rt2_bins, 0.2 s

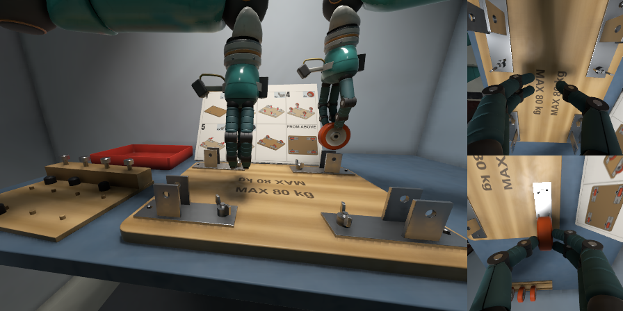R 586 -174 140, 1 -9 -100, 100 -1 2, 19, tips 0 -18 145, 12 18 146, -12 18 147. L 471 35 83, 0 1 -100, 100 1 0, 34, tips 0 26 146, 12 -25 147, -12 -25 147. Base. Camera 191 12 156, 96 12 -25, 13 -99 0

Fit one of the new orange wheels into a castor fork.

0 128 127 125 128 128 128 246 128 128 128 128 128 128 128 128 128 128 128 128 128 128 128 186 128 128 128 128 128 128 128 128 128 128 128 128
